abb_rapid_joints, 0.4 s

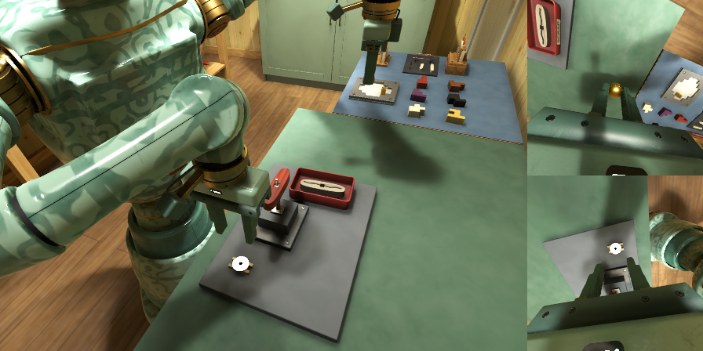R joints 94 33 -76 106 -137 126 104, 474 -127 978, 0 1 -100, -97 -23 -1, 42. L joints 140 57 -123 104 143 -104 93, 481 324 1047, 1 0 -100, -35 94 0, 23. Torso joints 274. Base. Camera 715 -331 1368, -48 56 -67, 79 60 -6
T_ROB_R: MoveAbsJ [94.0,33.1,-75.9,106.3,-136.9,126.4,104.4], vmax, fine, tool0;
T_ROB_R: g_MoveTo 41.6;
T_ROB_L: MoveAbsJ [139.7,56.9,-123.0,103.7,142.7,-104.4,93.4], vmax, fine, tool0;
T_ROB_L: g_MoveTo 22.7;
Set_torso [273.6];
Set_base [0.0,0.0,0.0];

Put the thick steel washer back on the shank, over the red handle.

T_ROB_R: MoveAbsJ [86.6,33.7,-76.5,106.8,-141.4,122.0,105.7], vmax, fine, tool0;
T_ROB_L: MoveAbsJ [139.8,56.9,-123.0,103.7,142.8,-104.5,93.4], vmax, fine, tool0;
T_ROB_L: g_MoveTo 0.0;
